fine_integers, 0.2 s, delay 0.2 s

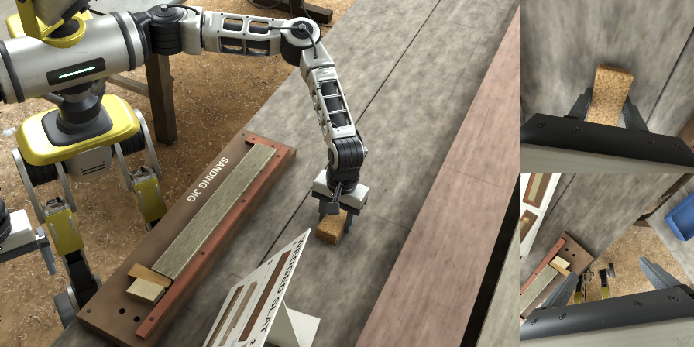R 504 -238 1057, 0 0 -100, 0 -100 0, 110. L 489 414 820, 0 0 -100, -86 -51 0, 51. Base. Camera 1164 -173 1848, -61 35 -71, 49 87 1
50376,-23765,105704,-31411,-7,-7,11000,48913,41423,82029,-27273,15591,-74,5097,0,0,0

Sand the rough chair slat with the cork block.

50375,-23767,105700,-31412,-6,-6,11000,48850,41500,84730,-27273,15591,-70,4099,-16,-1,1
